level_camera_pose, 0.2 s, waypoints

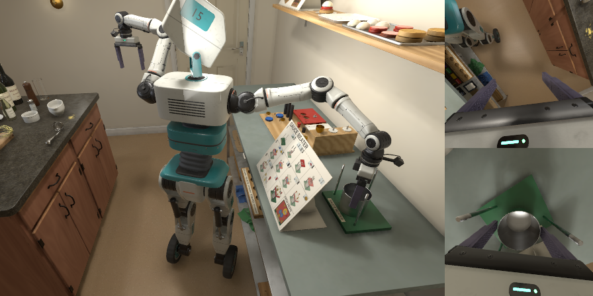R 533 739 745, 0 100 0, -55 0 -84, 118. L -532 451 1519, 0 100 0, -96 0 27, 128. Base. Camera 835, 0 56 83, 100 1 0
R633685436500600500445500416118 L367613630500600500404500527128 B500500500

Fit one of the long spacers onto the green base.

R633682436
